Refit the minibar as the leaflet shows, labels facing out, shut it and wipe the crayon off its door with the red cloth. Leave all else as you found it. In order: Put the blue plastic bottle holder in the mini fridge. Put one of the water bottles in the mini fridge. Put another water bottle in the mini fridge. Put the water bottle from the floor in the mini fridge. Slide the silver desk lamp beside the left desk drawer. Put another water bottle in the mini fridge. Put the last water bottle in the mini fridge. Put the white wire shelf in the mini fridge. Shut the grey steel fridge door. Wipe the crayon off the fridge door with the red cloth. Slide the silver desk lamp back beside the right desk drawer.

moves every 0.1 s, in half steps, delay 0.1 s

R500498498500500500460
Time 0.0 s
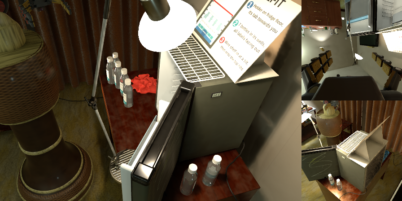C544 R412602466558516420581498559132e325518465

R507504504504502501460
R520516514511506504460
R535530527520512506500
R546544539527516508460
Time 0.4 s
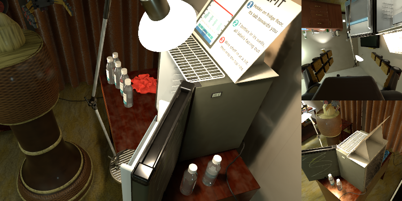C544 R416606469554523419584496554122e329517471

R553550543530518507463
R555550543532520507500
R553550541532520507500
R551548542534520504500
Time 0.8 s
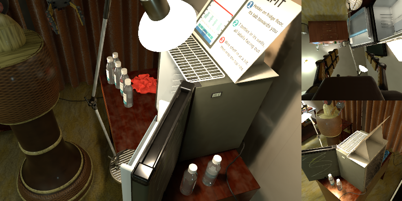C544 R427616478540542418591490539085e341516486

R548548540533520502500
R548546538533522501500
R548546538533522501500
R548546540531522499500
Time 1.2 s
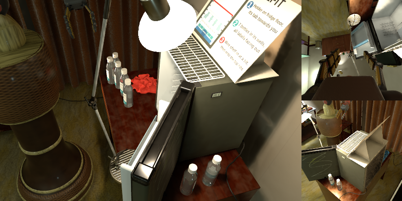C544 R436625486528558423596485523085e350517493

R548544540530524497500
R546544539530524497500
R546542539530524497500
R546542537530526495500
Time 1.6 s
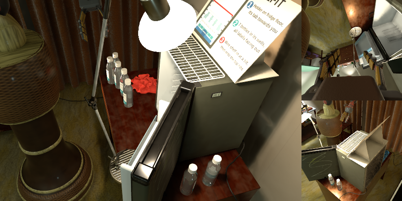C544 R448637495514574434598481499085e366520501

R546542537529528493500
R546542537527528494500
R544540537527526494500
R544540537527526494500
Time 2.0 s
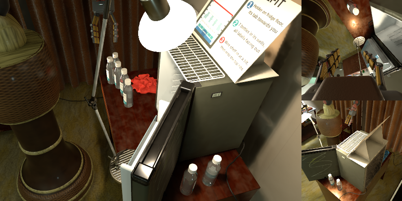C544 R458646503505585447595480476085e378524505

R542540538527528492500
R544538537525530492500
R544538537524530490500
R544538537524530490500
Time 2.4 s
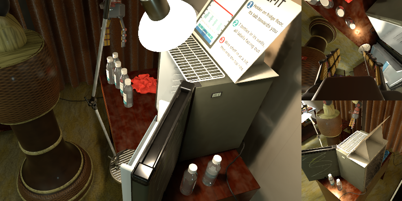C544 R467655511500593462586481453085e388528506

R541538536522530491500
R542538538522530491500
R542538538522530489500
R542536538522532489500
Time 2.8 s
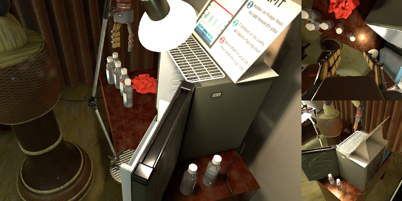C544 R476664518499597477573485433085e396534507

R541536536522532489500
R541536536520532489500
R539536536520532489500
R541534536520532487500
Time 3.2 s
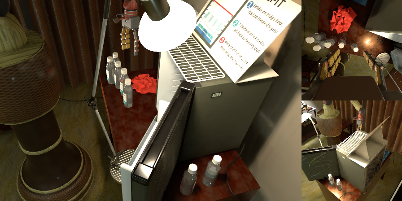C544 R486672525501600490554491416085e403539508

R541534536518532488500
R541534536518534488500
R546540541519528483500
R554548545519518475500
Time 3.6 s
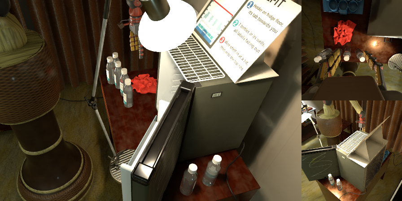C544 R494679532507600500535497406085e408544508

R559552550515506468500
R559552552514500462500
R559552552513496460500
R561550551513494460500
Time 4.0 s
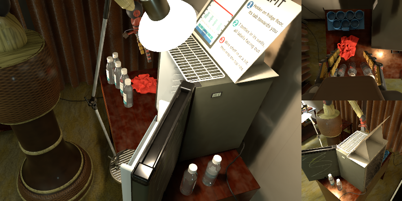C544 R508692543532594510531500405085e412555512

R561552551513494460500
R563552551513496460500
R561552549513496460500
R559546552514494462500
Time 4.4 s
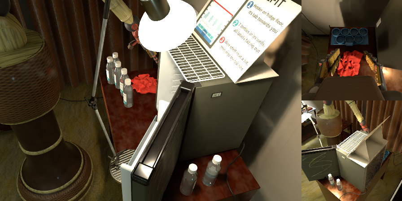C544 R520702552552584518533500406085e415565515

R552552547514496464500
R547560542513498468500
R532578530509504477500
R514588515504508489500
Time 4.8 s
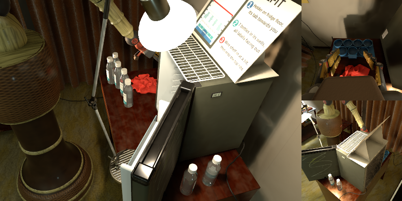C544 R532717561569568525534501406085e421588520

R499586504499510496500
R494568501500508498500
R494542501500504500500
hold
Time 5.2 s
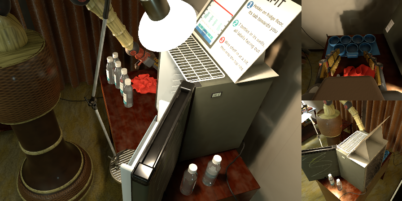C544 R533733561571567521528500404085e424601523

hold
hold
hold
R498498500
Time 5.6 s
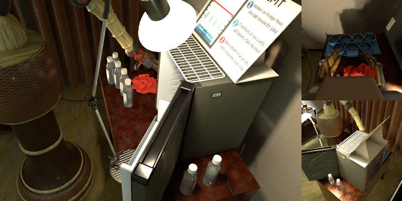C544 R532733562571567521528500404085e424601523

hold
R498494499
R498492499
hold
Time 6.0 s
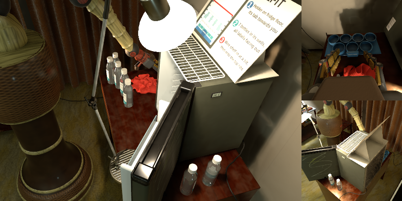C544 R533732562571567521528500404085e424601523

hold
hold
R509518502
R519538504
R532560505500498500500
